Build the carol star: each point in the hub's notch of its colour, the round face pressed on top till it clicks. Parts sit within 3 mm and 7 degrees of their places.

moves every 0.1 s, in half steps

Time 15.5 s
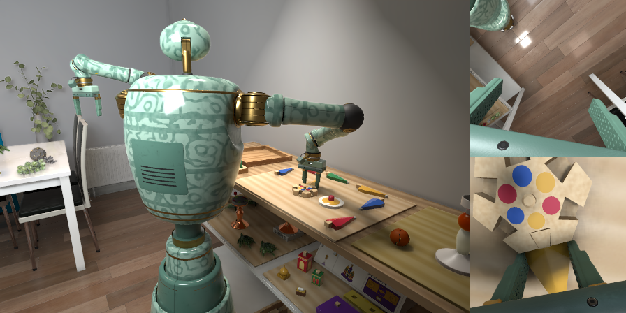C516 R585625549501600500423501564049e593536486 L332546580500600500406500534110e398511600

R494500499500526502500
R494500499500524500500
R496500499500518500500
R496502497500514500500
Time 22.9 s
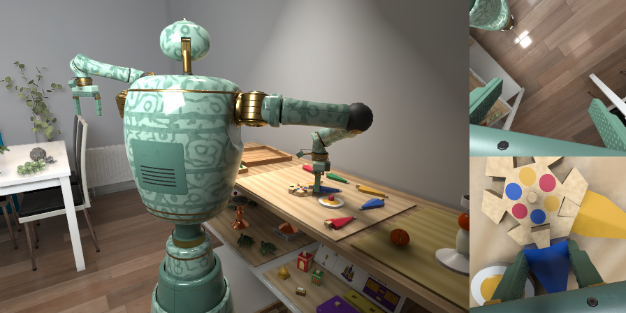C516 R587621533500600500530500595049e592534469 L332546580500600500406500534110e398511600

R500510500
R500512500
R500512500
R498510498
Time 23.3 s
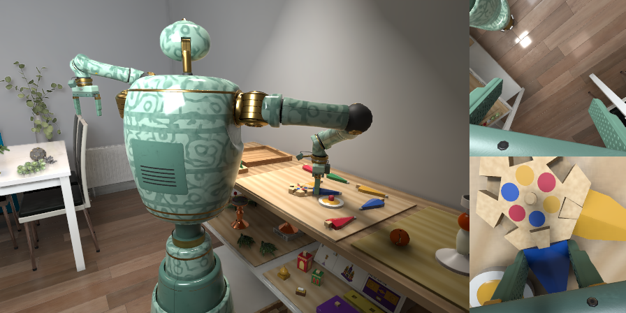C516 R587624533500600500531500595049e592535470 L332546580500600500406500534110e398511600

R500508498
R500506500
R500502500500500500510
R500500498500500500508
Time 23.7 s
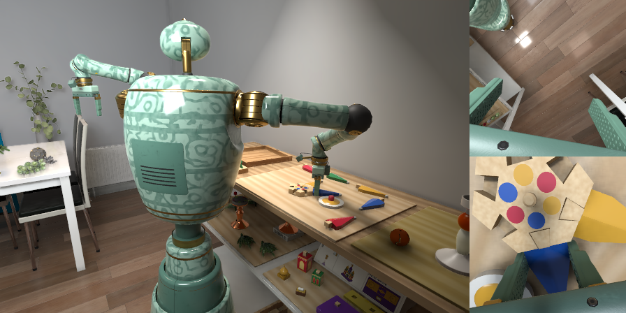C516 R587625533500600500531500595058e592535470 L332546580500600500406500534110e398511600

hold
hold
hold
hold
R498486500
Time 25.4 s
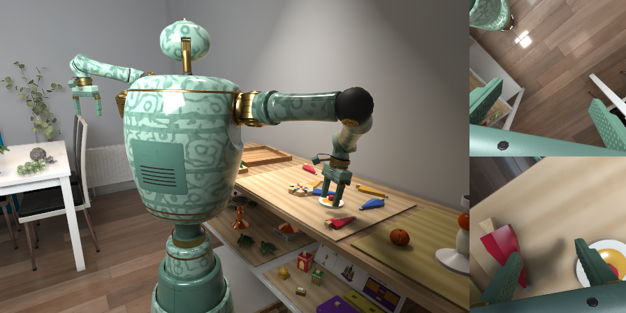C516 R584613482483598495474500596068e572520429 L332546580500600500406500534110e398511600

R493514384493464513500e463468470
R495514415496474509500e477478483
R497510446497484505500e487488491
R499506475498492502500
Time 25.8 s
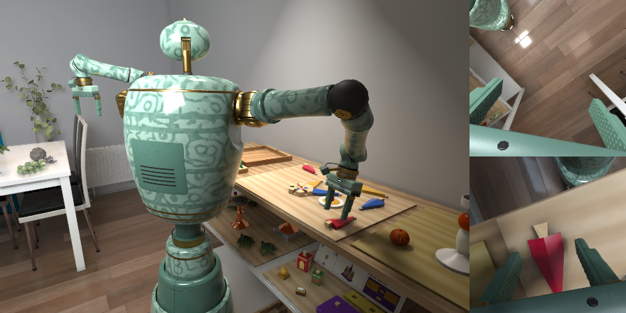C516 R582615466478597489458500591068e566516424 L332546579500600500406500534110e398511600

hold
hold
hold
hold
R500516500
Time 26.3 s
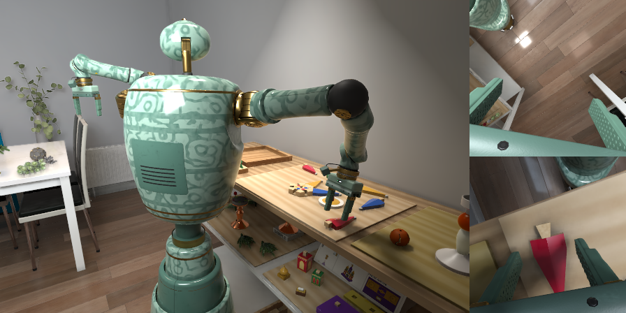C516 R583615465478597489457501590068e566515424 L332546580500600500406500534110e398511600

R500530500
R500536500
R500534500
R500524500
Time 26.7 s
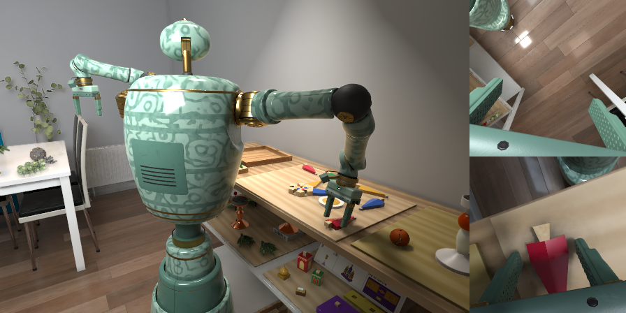C516 R583623465478597489457501590068e569518427 L332546580500600500406500534110e398511600

R500514500
hold
hold
R500500500500500500470
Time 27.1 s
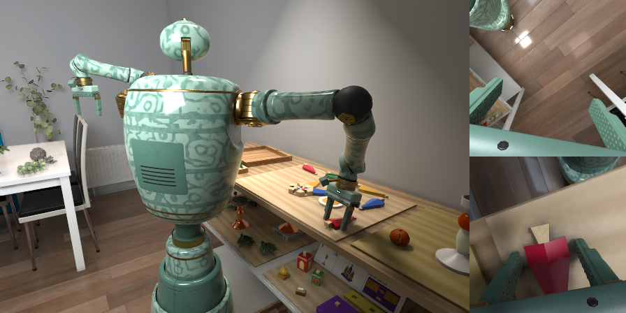C516 R583625465478597489457501590068e570519427 L332546580500600500406500534110e398511600

hold
hold
hold
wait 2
R500486500
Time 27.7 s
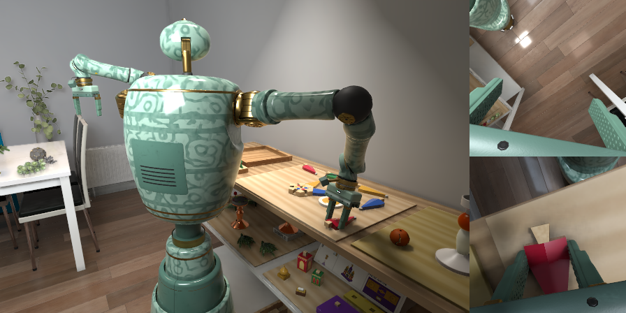C516 R583624465478597489457501590049e570519428 L332546580500600500406500534110e398511600

R500470500e484490487
R498456500e477484483
R497448505500506500500e479480485
R495454524500522500500e486490491
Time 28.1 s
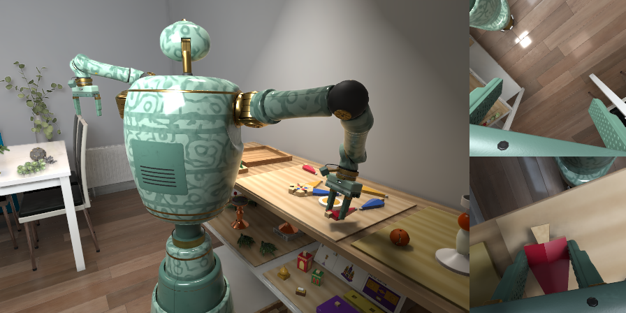C516 R582615467478597490461501592049e566516424 L332546579500600500406500534110e398511600

R492468547500542500500e497506495
R487484573500566502500e510526502
R485494593502584502500e517538508
R485500601502592500500e520542512
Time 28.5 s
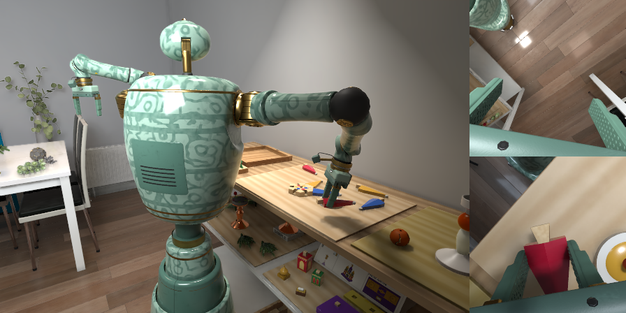C516 R580612483476597502511501599049e568520425 L332546579500600500406500534110e398511600

R485498603502594500500e520544514
R487498605502596500500e523544519
R487500605502596498500e527540526
R489504602500594498500e537534540
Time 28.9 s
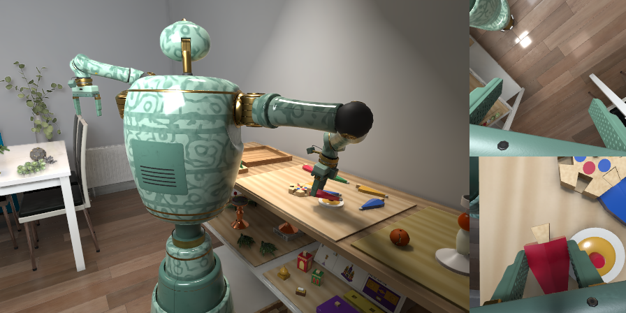C516 R577612505484597517573500568049e573529430 L332546579500600500406500534110e398511600

R490506598502590500500e542526552
R492514580502576500500e541520551
R492522558502556498500
R495520534502532498500
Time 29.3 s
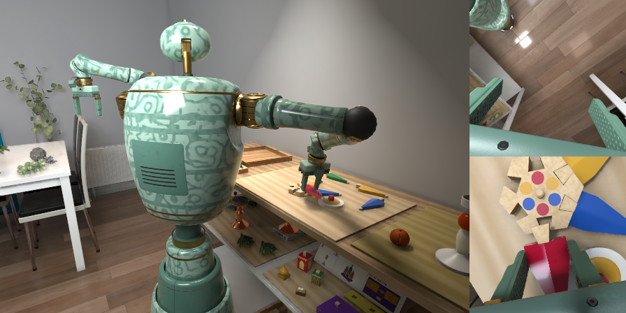C516 R575616521495597523597499525049e581534441 L332546580500600500406500534110e398511600

R497514514500514500500
R500508502
hold
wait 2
R500502498
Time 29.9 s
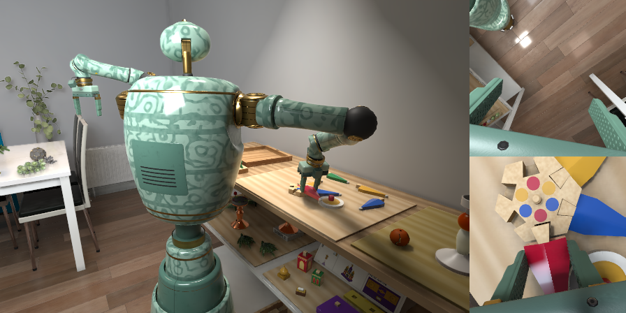C516 R575617522495597523598500522049e583534444 L332546580500600500406500534110e398511600

R500508500
R500510500500502500500
R500510500e504496509
R500510500e506492509
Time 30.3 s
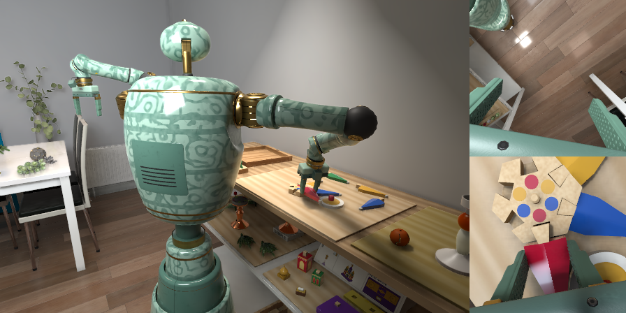C516 R575619522495597523598500521049e584534445 L332546580500600500406500534110e398511600

R500510500e508492512
R500510500
R500510500
R500510500
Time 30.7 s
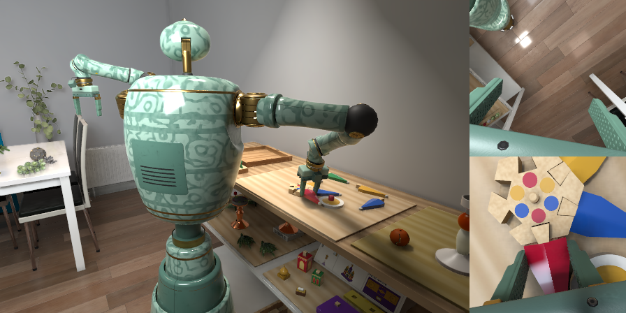C516 R575621522495597523598500521049e585533447 L332546580500600500406500534110e398511600

R500512500
R500512500
R500510500
R500506500
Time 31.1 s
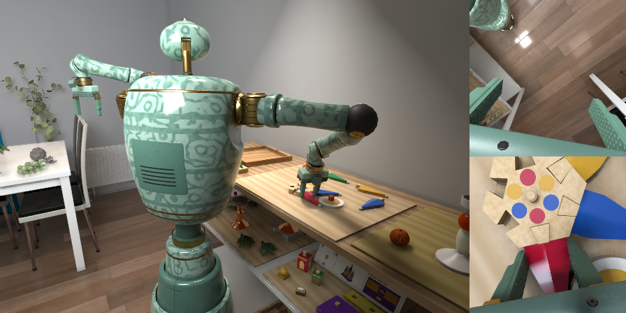C516 R575624522495597523598500521049e586533449 L332546580500600500406500534110e398511600

R500504500
R498502500500500500510e504496503
R500500498500500500508e504492501
hold
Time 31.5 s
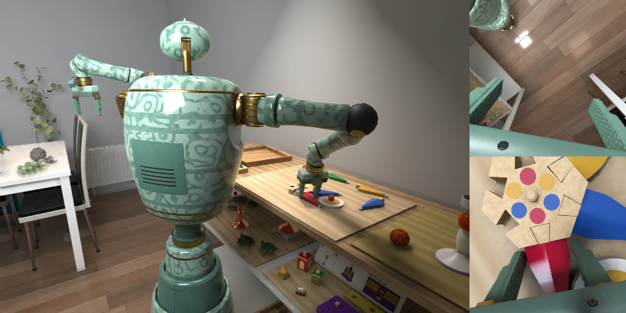C516 R575625522495597523598500521057e586532449 L332546580500600500406500534110e398511600

hold
hold
hold
R498486500
R498470500
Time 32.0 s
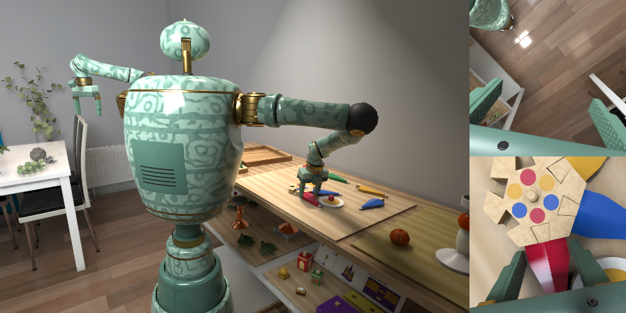C516 R575623522495597523598500521057e586532449 L332546580500600500406500534110e398511600

R502456500
R510448502500498500511
R531456508498492500500
R558468516494488499500
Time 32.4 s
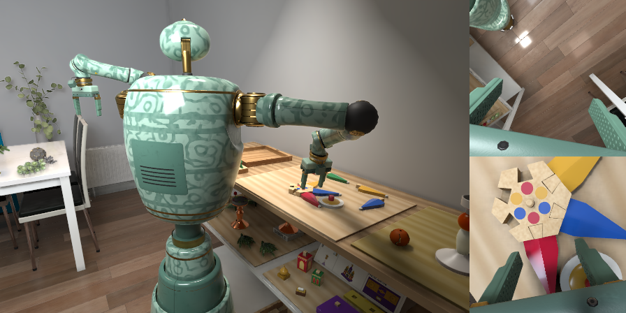C516 R578614523495597522597500524068e584530445 L332546579500600500406500534110e398511600

R593484523490484498500
R618496530487478495500
R630500535487476493500
R634500536487474493500
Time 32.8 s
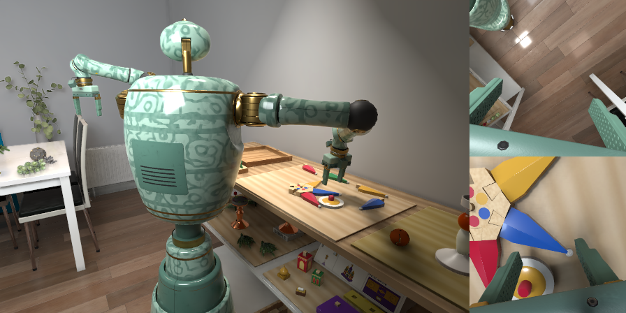C516 R604612530495599512592500540068e589531456 L332546580500600500406500534110e398511600

R634504534487474493500
R634508534487476491500
R627512530487478491500e515508613
R615516528489480492500
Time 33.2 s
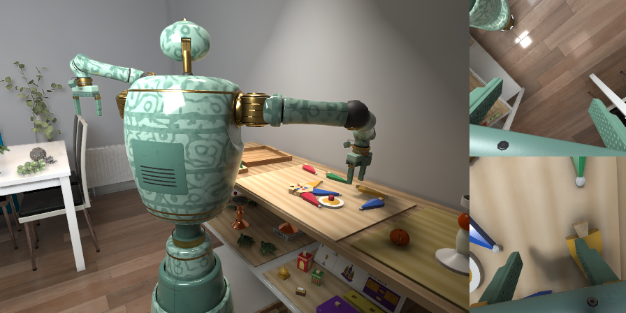C516 R631614537497600502583501555068e593533478 L332546580500600500406500534110e398511600

R587512522494484491500
R553512511495490493500
R526506503
R510502500499498496500
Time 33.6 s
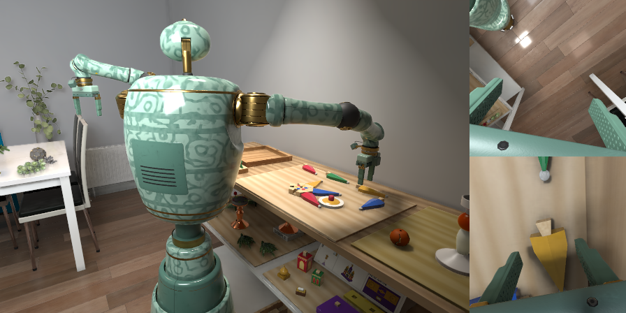C516 R641616540500600500580501560068e593536493 L332546580500600500406500534110e398511600

R502500498
hold
R500502498
R502516500
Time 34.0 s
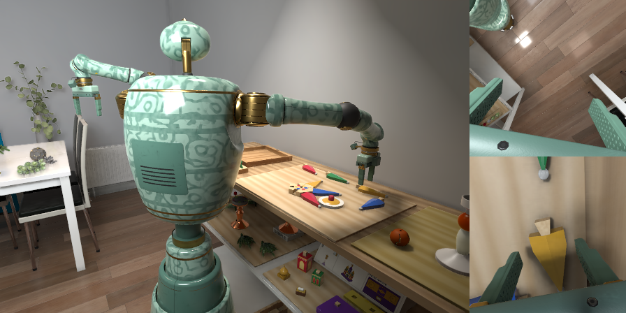C516 R642617539501600500580500561068e593536492 L332546580500600500406500534110e398511600

R502530500
R500536500498500500500
R500534500
R500524500
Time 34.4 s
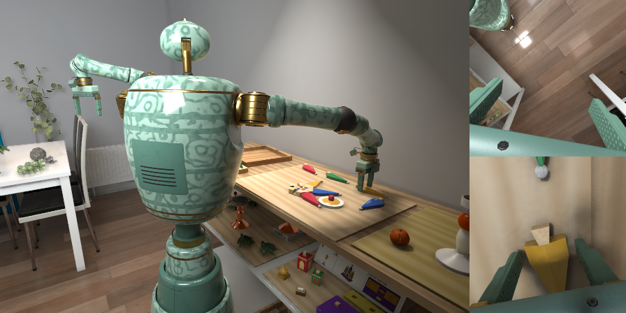C516 R642623540501600499580500561068e592540496 L332546580500600500406500534110e398511600

R500514500
hold
hold
hold
R500500500500500500470
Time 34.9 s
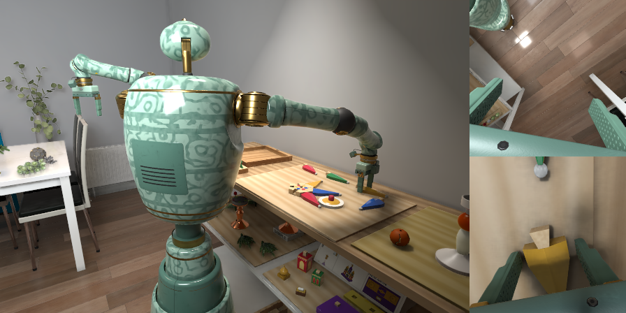C516 R642625540501600499579500561068e591541497 L332546580500600500406500534110e398511600

hold
hold
hold
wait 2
R498486498
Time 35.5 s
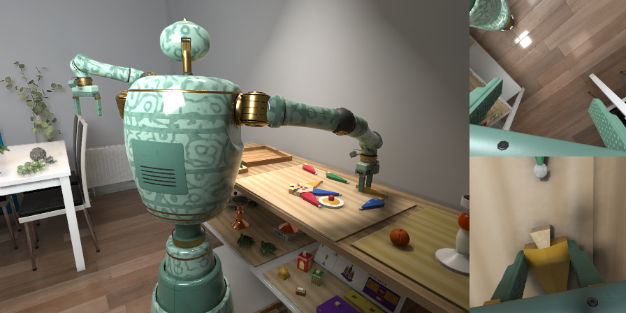C516 R642625540501600499579500561049e591541497 L332546580500600500406500534110e398511600

R498470498
R498454498500502500500
R490446500500508500500
R467454501500526500500
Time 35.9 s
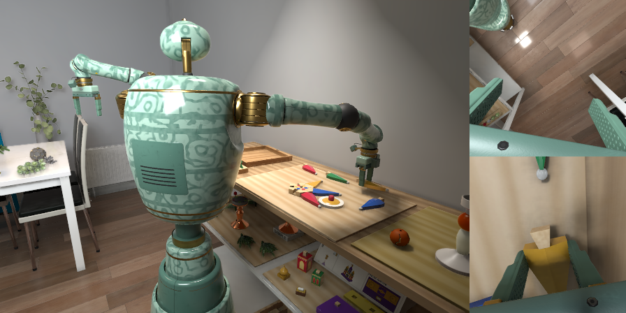C516 R641617540501600499581500559049e593536492 L332546580500600500406500534110e398511600

R440468502500548502500
R410482502502574502500
R387492503502594502500
R374498505500604502500
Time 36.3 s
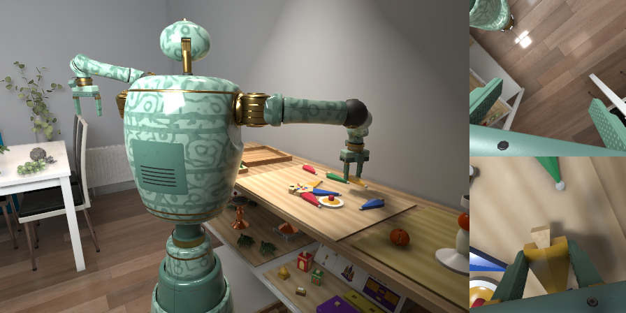C516 R623612540501600500599499512049e593532480 L332546580500600500406500534110e398511600

R372500506500606502500
R370502506500608502500
R366502505502612502500
R364500505502614502500
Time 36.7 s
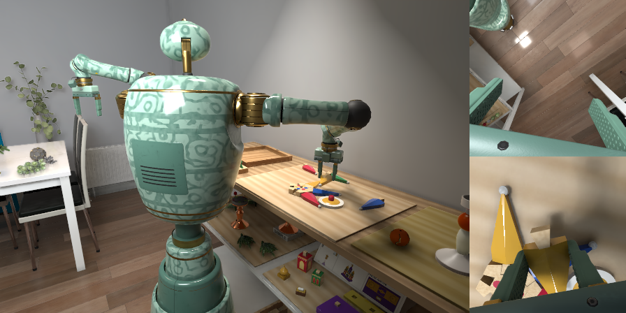C516 R596612542501600500578499437049e593532474 L332546580500600500406500534110e398511600

R362500504500614502500
R364504505500612502500e503504535
R370510506500608502500
R391516506499592504500
